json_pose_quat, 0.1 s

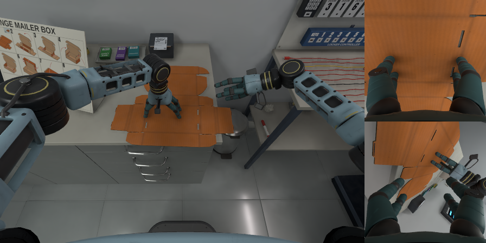R 582 -158 992, 15 84 -52, -46 53 71, 80, tips 19 -48 131, 19 48 131, -19 48 131, -19 -48 131. L 552 76 909, 1 0 -100, 3 100 0, 112, tips 18 68 130, 19 -67 131, -19 -67 131, -19 67 130. Base. Head 0 56. Camera 125 -1 1486, 55 0 -83, 0 -100 0
{"right": {"position": [0.582, -0.158, 0.992], "rotation": [0.181, -0.172, 0.856, 0.453], "gripper": 0.080, "thumb": [0.019, -0.048, 0.131], "index": [0.019, 0.048, 0.131], "middle": [-0.019, 0.048, 0.131], "ring": [-0.019, -0.048, 0.131]}, "left": {"position": [0.552, 0.076, 0.909], "rotation": [0.004, 0.016, 1.000, -0.001], "gripper": 0.112, "thumb": [0.018, 0.068, 0.130], "index": [0.019, -0.067, 0.131], "middle": [-0.019, -0.067, 0.131], "ring": [-0.019, 0.067, 0.130]}, "base": [0.000, 0.000, 0.000], "head": [-0.003, 0.984]}

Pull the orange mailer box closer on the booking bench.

{"right": {"position": [0.581, -0.157, 0.986]}, "left": {"position": [0.510, 0.066, 0.904], "rotation": [-0.001, 0.011, 1.000, 0.000], "thumb": [0.019, 0.065, 0.132], "index": [0.019, -0.066, 0.131], "middle": [-0.019, -0.066, 0.131], "ring": [-0.019, 0.065, 0.132]}}
